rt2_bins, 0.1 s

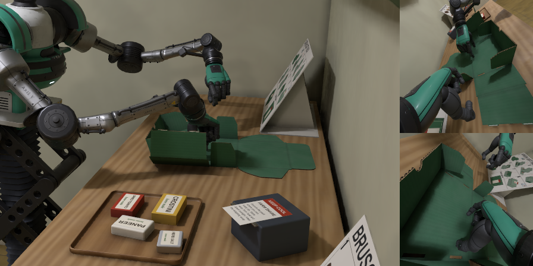R 566 -56 16, 9 -2 -100, 20 98 0, 46, tips 13 5 123, 15 89 124, 6 44 74, -10 40 66, -21 39 60. L 564 199 85, 4 -6 -100, -32 95 -7, 29, tips 16 -16 107, 16 -78 108, 6 -44 74, -10 -40 66, -21 -39 60. Base. Camera 770 -1414 533, -14 94 -32, 99 16 2

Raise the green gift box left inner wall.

0 128 128 128 128 128 128 172 128 128 128 128 128 128 128 128 128 128 128 128 128 128 128 118 137 118 127 129 125 177 128 128 128 128 128 128 128 128 128 128 128 128 128 128 128 128 128 128
